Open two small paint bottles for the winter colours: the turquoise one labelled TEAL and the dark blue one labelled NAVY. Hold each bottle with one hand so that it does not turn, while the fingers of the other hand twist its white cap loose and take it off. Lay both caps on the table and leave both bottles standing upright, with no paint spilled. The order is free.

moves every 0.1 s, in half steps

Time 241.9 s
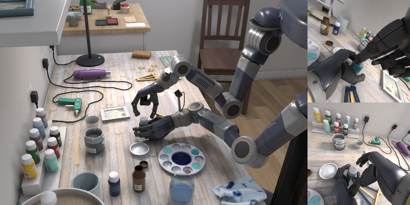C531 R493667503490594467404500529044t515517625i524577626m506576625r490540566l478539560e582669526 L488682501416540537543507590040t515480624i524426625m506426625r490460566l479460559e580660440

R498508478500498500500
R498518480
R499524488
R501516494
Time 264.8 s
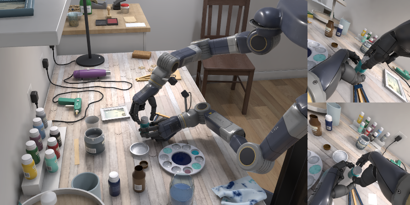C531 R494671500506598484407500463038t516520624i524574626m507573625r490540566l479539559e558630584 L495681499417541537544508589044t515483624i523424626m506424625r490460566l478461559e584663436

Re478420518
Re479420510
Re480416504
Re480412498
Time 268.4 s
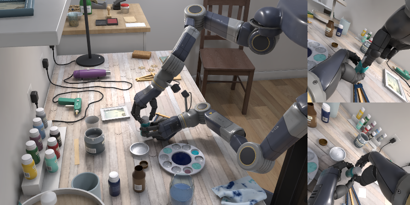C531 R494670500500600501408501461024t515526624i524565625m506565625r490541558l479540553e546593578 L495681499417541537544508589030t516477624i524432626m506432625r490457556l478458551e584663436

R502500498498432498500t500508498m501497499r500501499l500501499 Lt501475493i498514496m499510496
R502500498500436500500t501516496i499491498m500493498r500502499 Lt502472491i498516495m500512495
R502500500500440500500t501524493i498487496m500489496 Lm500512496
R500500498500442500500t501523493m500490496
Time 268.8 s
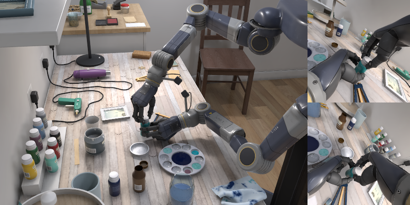C531 R494670500500600501435501424023t515526624i524565626m506565625r490543557l478541552e549593582 L495681499417541537544508589029t516477624i524432626m506433625r490457556l478458551e584663436

R500500498500440500500t501522494m500491497r499501499l500500499e505586511 Lt502470490i498517495m499512496
R502500496500430500500t501519494i499489497e502612496 Lt502471490i498516495
R502500498498422500500t500518495i499490497m499493498e495612473 Lt501473492i498515496m500511496
R504500498498438500500t500516496i499491498m500494498e491576467 Lt501475492i499514496m500510496
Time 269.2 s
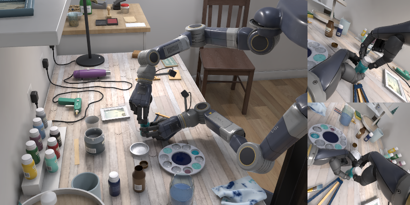C531 R493670500500600500481500402024t515526624i524565626m506565625r490543556l478541551e550613582 L495681499417541537544508590029t515477624i523432626m506432625r490457556l478458551e584663436

R504500498500470500500t500513497i498493498m500495498l500501500 Lt501476493m500509497
Rt500512497 Lt501478494i499513497
Rt500510498i499494499m500497499 Lt501479494i498512497m500508497
Rt500510498i499495499 Lt501480495
Lt500481495i499511497m500507497
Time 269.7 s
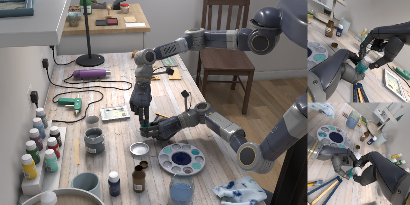C531 R494670500500600500489500401025t515525624i524565626m506565625r490543556l478542551e549617579 L495681499417541537544508590030t515477624i523432626m506432625r490457556l478458551e584663436

Rt500510498 Lt500480495i499512497
Rt500509498m500498499 L500500496t501478494i499513496m500508497
Ri500496499m500498500 Lt501475493i498514496m500510497
Rt500508499r500500501l501499501 Lt501473492i498515496
Rt500511497i499494498m500497499 Lt501471491m499511496
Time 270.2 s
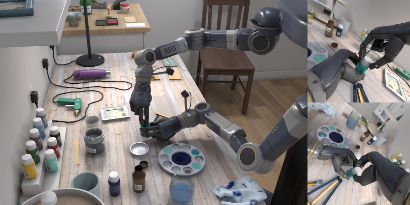C531 R494670500500600500489500401025t515525624i524565626m506565626r490543557l478542551e549617579 L495681499417541537544508589030t515477624i524432626m507433625r490457556l478458551e584663436

Rl501500500 Lt501472491
Rt500507498i499496499m500497499r500500499 Lt501474492
Rt500502500i500498500m500499500r500500499 Li498514496m500510497
Rt500499500i500501500m500501500l499500500
Rt500498500i500502500m500502500 Lt501475493m500509497
Rt500497500i500503500m500504500 Lt501476493i499513496
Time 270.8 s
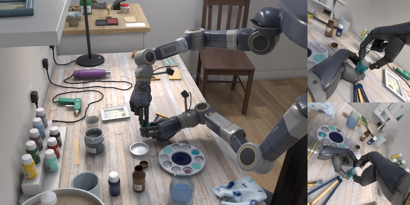C531 R494670500500600500489500401027t515524624i524566626m506566625r490543556l478542551e549617579 L495681499417541537544508589030t515477624i523432626m507433625r490457556l478458551e584663436

Rt500496500i500504500m500504500l501500500 Lt500477494m499508497
Ri500506500m500505500r500498504l501500502 Lt500478494i499512497
R502498498t500499500r500499504l501498505
Ri500502499r500497504l501497504
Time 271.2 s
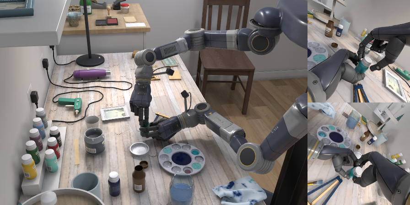C531 R494670500500600500489500401037t515520624i524572626m506572625r490542559l478541553e549617579 L495681499417541537544508589030t515477624i524432626m506432625r490457556l478458551e584663436

Rr500499505l501498504 Lm500508497
R502498498500504500500r500499505l500500503 Lt500477493i498513496
R502498498502532500500r500500504l500501503
R502500500502562500500l501500502 Lt500475493i498514496m500509497
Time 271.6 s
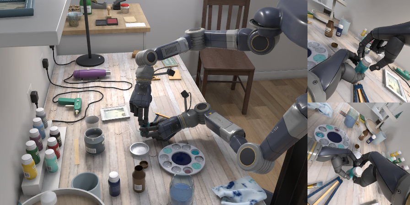C531 R494670500501600501479501402037t515521624i524572625m506573625r490540565l478540558e550616581 L494681499417541537544508589030t515477624i523432626m506432625r490457556l478458551e584663436

R502498500500572502500r500500501l501500501 Lt501472491i498515496m500511496
R502498498500572502500e510484517 Lt501470490i498517495m500512495
R502498498500572500500 Lt501471490i498516495
R502498496500572500500 Lt501472491m499511496
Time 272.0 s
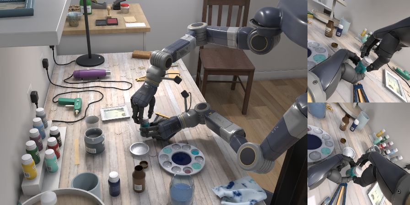C531 R494670500500600501436501423037t515521624i524572625m506573625r490540566l479539559e552612585 L495681499417541537544508589029t515477624i523432626m507432625r490457556l478458551e584663436

R502498496500576500500
R502498498500580500500e475502467 Lt501474492i499515496m499510496
R500500498500586502500 Lt500476493i499514497m500509497
R500498498502598502500e458514434 Lt500477493i499513496
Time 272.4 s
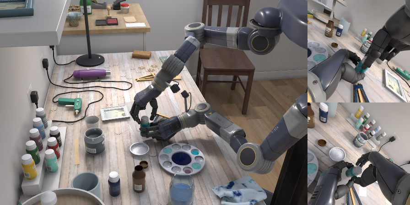C531 R494670500501600500402501479037t515521624i524572625m506573625r490540566l479539559e548613579 L495681499417541537544508589030t515477624i524432626m506432625r490457556l478458551e584663436

R500498498502608500500 Lt500478493i498513496m500508497
R500498498502610500500e454516399 Lt500480495i498512497
R504500498502594500500 Lt500479494
R504500498502552500500 Lt501474492i498514496m499510496
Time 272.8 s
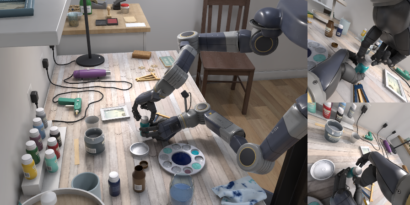C531 R493670500500600500415500552037t515521624i524572625m506573625r490540566l479539559e539616561 L495681499417541537544508589030t515477624i524432626m507432625r490457556l478458551e584663436

R504500500 Li498515496
Lt501473491m499511496
Rt500505500i500496500m500495500 Lt501472491i498516495
hold
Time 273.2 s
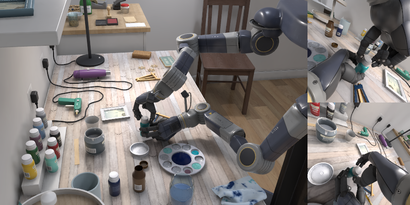C531 R494670500500600500419500558035t515522624i524572625m506572625r490540566l479539559e539617559 L495681499417541537544508589029t515476624i524432626m506432625r490457556l478458551e584663436

Rm500495500
Rt500504500i500496500m500496500
Lt501474492i499515496
Rt501504499i500499500m500497499
Rt503525492i498489497m500488495r500500498l500500499 Lt500475493i498514496m500510497
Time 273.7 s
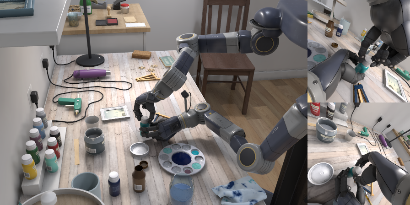C531 R494670500500600501418500558026t515525625i524567625m506567626r490540566l479539559e539617559 L495681499417541537544508589029t515477624i524432626m506432625r490457556l478458551e584663436

Rt505542480i497480493m499479490r500500497l500500497
R502500498500484500500t506545476i497477491m499477488 Lt500477493i498513496m499509497
R500500498500442500500t505543478i497477491m499477489r500500497l501501498e517484554 Lt500478494m499509497
R500498500500406500500t505540481i497478492m499478490r500500497l501501498
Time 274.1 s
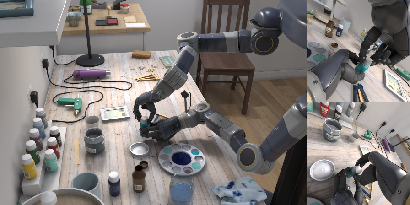C531 R494670500500600501409500541022t515529624i525566625m508566625r490540563l479540556e540615564 L494681499417541537544508590030t515476624i524431626m506432625r490457556l478458551e584663436

R502498500498392500500t504536484i497482494m498481492l501501498e545482597 Lt500475493i498515496m500510497
R502500500498394500500t503529489i497486496m498485494r500500497l500500498 Lt501474492m500511496
R504500498500404500500t502522493i497490498m498489496l500500498e536474562 Li498516496
R504500498500414498500t502515496i498493499m499492498r500501497l500500498
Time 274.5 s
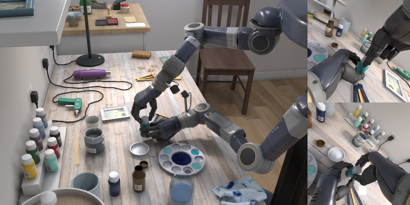C531 R494670500500600501406501465023t515528624i524567625m506566625r490540559l479540554e549611581 L495681499417541537544508589030t515476624i523431626m507432625r490457556l478458551e584663436

R502500498498422498500t501510498i499495499m500494498l500501498e518482526 Lt500475492
R502502500498426498500t501508498i499496498m500495498r500501498l500501498 Lt500476493i499515496m499510497
R502502500498428500500t501507499i499497499r500501498
R502500498498428500500t501512497i499495499m500494498 Lt500478494i499513496m500509497
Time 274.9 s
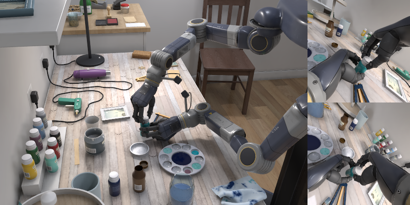C531 R494670500500600501440501420025t515527624i523567625m506566625r490541557l478542551e552610585 L495681499417541537544508589030t515476624i524432626m506432626r490457556l478458551e584663436

R502500498500424500500t502520494i499491498m500490497r500502500 Lt500480495
R502500496500422500500t503530489i498486496m500486495e484558460 Lt500481495i498512497m500508497
R502500496498444500500
R502500498498476500500t502528490r499500500 Lt500479494
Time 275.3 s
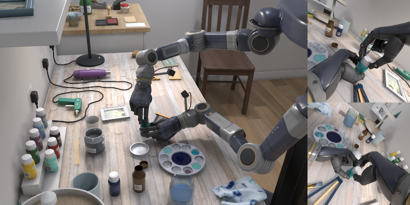C531 R493670500500600500486500401023t515528624i523566625m506565625r490543557l478542551e550620579 L495681499417541537544508589030t515477624i524432626m507432625r490457556l478458551e584663436

R504498498502494500500t502526491i499487496r499500499 Lt501476493i498514496m499510497
R504496498t502524492i499488497m500488496 Lt501474492i498515496m499511496
R502490498t502522493i499490497m500489496 Lt501473492
R502482498t503519495i499492498m500490497
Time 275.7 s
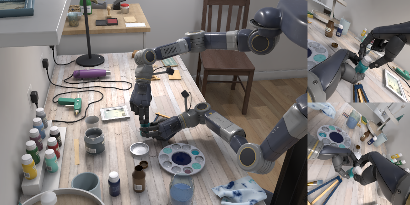C531 R494669500500600501489501401023t514528624i524566625m506566626r489543556l478542551e549619579 L495681499417541537544508589030t515476624i524432626m506432625r490457556l478458551e584663436

R502474498t502515496i499493498m500492497
R502468500t502513497i499495499m500493498 Lt501475492
R500476500t502511498i499496499m499494498
R500490498t502510498 Lt501477493i498514496m500510497
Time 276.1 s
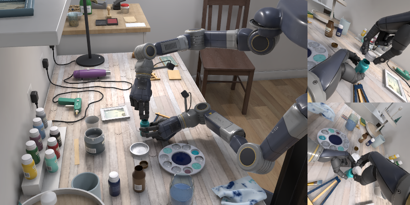C531 R494664500500600501489501401024t514527624i524566625m507566626r489543556l478542551e549617579 L495681499417541537544508589030t515476624i524432626m506432625r490457556l478458551e584663436

Rt501509498i499496499m500495498
R502498498t501508498
Ri499496499 Lt500480495i499512497m499508497
R480500498500510500500t501510497 Lt500491498i499506499m500504499
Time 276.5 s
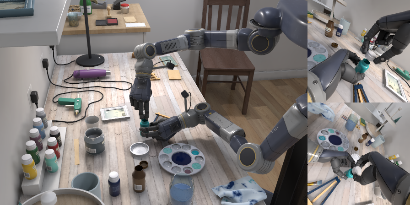C531 R494664500500600501489501401025t515526625i524567625m506565626r489543556l478542551e549617579 L495681499417541537544508589030t515476624i524431626m507432625r490457556l478458551e584663436

R450502499500526500500t501514497i499494499m500493498 Lt500501500i500499500m500499500
R434508497500534500500t501517495i499493498m499492497 Lt500502500i500498500m500498500
R434518497500536500500t502522493i498490497m499489496 Lt500503500i500497500m500497500
R450536497500536502500t501519494m499490496 Lt500503500i500496500m500496500
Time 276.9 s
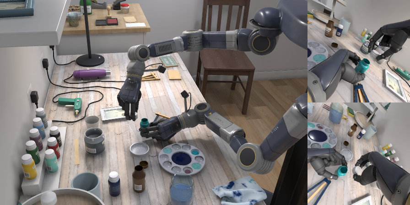C531 R481666500501600500467501406023t515527624i524567625m506565626r489543556l478542551e545617574 L495681499417541537544508589035t515479624i524429626m507429626r490457556l478458551e584663436

R468554499500536502500i498491497m500490496e501516492 Lt500507500i500492500m500492500r500502502l500501501
R486564501500534502500t501518495e504518498 Lt500505500r500502506l501502505
R496568500502532502500t502520494i499490497e506522499 Lt500503500i500496499r500500505l501501504
R502560498502522502500t502522493i499489497m500489496e506524497 Li500500499m500499500r500500503l501502504
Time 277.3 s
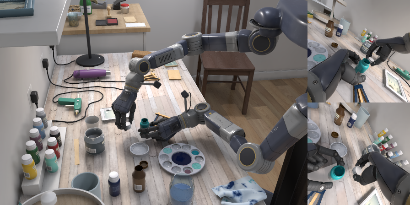C531 R476677500501600500446501416023t515527624i524567625m506565626r489543556l478542551e546621573 L495681499417541537544508589047t515485624i524422626m507422626r490459560l478460554e584663436

R504544498t502523493e505522494 Lr500500502l501501504
R504526498t502522493e503516494 L509492495r500500502l500501504
R502510498500500500500t501520494i498490497m500490496e500506496 L517486492r500500502
Rt501509498i499496499m500495498 L525480486r500500502
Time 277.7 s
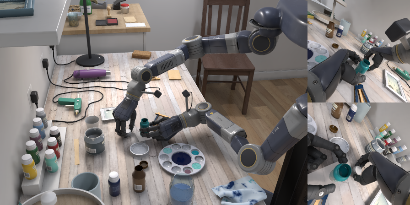C531 R476686500500600501440501420023t515528624i524566625m506565626r489543556l478542551e547624573 L496680498417541537544508589048t515485624i524422625m507422626r490459563l478461558e585664435

Rt500499500i500501500m500501500 L532476485r500500502l501500501
Rt500498500i500502500m500502500 L534472481
Rt500498500i500503500m500503500 L536470481r500501501
Rt500497500i500504500m500504500 L527478487r500501501
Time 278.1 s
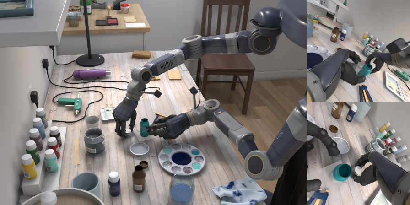C531 R476686499500600501440501420028t515525624i524569625m506567625r489543556l478542551e547624573 L503674495417541537544508589048t515485624i524422625m507422626r490459565l479461560e590667431

Rt500495500i500505500m500508500r500499502l500499501 L513490493
Rt500496500i500503500r500499504l501498505
Rm500505500l500499504
R502498500i500501500m500504500r500499506l500499503 Li500499500
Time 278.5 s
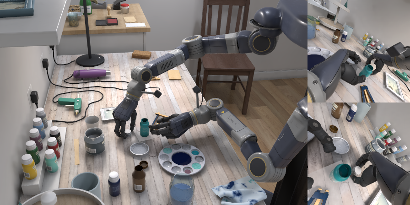C531 R476686499500600501440501420038t515521624i524573625m506574625r490542560l478540555e547624573 L505673494417541537544508589048t515485624i524422625m507422626r490460566l479461560e591667430

R502478498t500497500i500503500m500506500l500500502 L496490478500506500500e511504475
R502448496500502500500r500499504 L487480446500516500500e539514448
R501424490496512500500m500501500r500499503l501500502 L483480424500522500500e568520440
R502414484492524497500m500498500r500500502 L484488418500524500500e581522452
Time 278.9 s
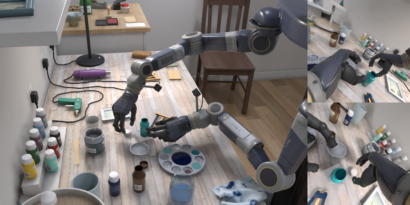C531 R476677499501600499437500422044t515518624i524576625m506579625r490540565l478540557e546619574 L502670485421541545553508585048t515485624i524422625m507422626r490460566l479461560e599670422

R500412476490532497500m500497500r500500501l501500502 L484494418500524500500e584518468
R499416466490534497500 L484498418502522500500e574512479
R499432448490534497500 L482498418502522502500e556504477
R499450430490534495500l500500501 L480498418500522502500
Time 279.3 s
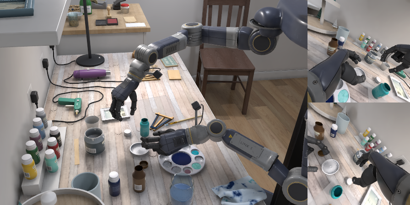C531 R475659491502600492420496440043t515518624i524576625m506576625r490540566l479540559e543608573 L499670468430541559567508574048t515485624i524421625m507422626r490460566l479461560e615673416

R498468417490534495500 L488498439500514502500
R499484411490534497500 L497498472500506500500
R499494411490534497500e471488425
R499498413488534497500e474490419
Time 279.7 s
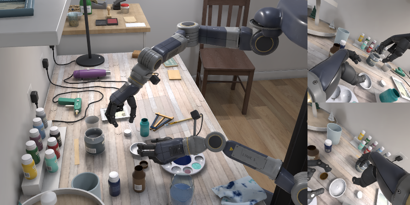C531 R475655472502599484407496462043t515518624i524576625m506576625r490540566l478540559e537604559 L497670460435541564572508569048t515485624i524421625m507422626r490460566l479461560e617672411

R499498411488534499500e478496413
R499500409490534499500e485500408
R499500409490534497500e490498401
R501500412490534497500
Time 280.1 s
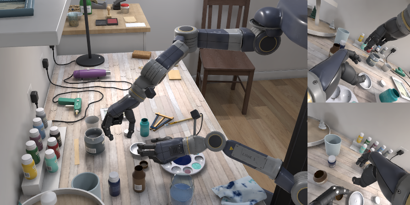C531 R474655452499597476401496488043t515518624i524576625m506576625r490540566l478540559e533603540 L497670460434541563572508569048t515485624i524421625m507422626r490460566l479461560e617671411

R499500411490532497500
R499502411490532497500
R502518422490534499500
R502538436490534499500
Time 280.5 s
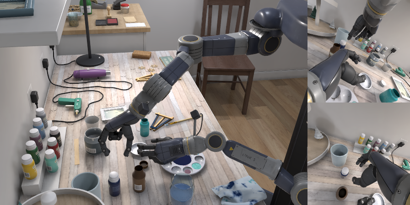C531 R473657432495595470401499513043t515518624i524576625m506576625r490540566l478540559e536605516 L497670460434541563572508569048t515485624i524421625m507422626r490460566l479461560e617672411

R500534462492524499500e525514432
R501514486
hold
R504498504500500500500
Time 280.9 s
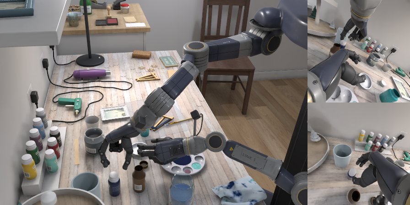C531 R473662427492594467403500523043t515518624i524576625m506576625r490540566l478540559e540607508 L497670460434541563572508569048t515485624i524421625m507422626r490460566l479461560e617671411

R502498502
hold
hold
hold
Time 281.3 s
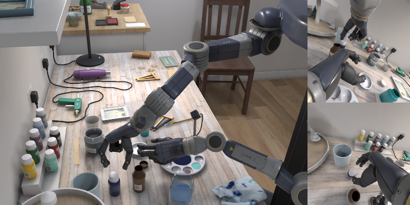C531 R473662427492594468403500524043t515518624i524576625m506576625r490540566l478540559e540607508 L497670460434541563572508569048t515485624i524421625m507422626r490460566l479461560e617671411

R502498504
L502498502
R502498504
L502498502
hold
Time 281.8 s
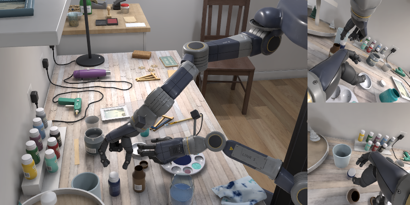C531 R473662427492594468403500523043t515518624i524576625m506576625r490540566l478540559e539607508 L497670460434541563572508569048t515485624i524421625m507422626r490460566l479461560e617671411

hold
R499520494
R495542485498502502500
R498544484
